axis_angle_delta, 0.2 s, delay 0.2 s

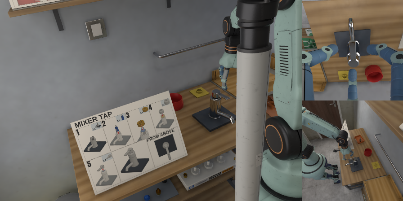R 365 -116 256, 0 0 -100, 54 84 0, 60, tips 0 -38 146, 32 19 146, -33 19 146. Base. Camera -293 495 777, 78 -28 -56, -41 -91 -11

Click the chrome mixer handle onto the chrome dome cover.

done
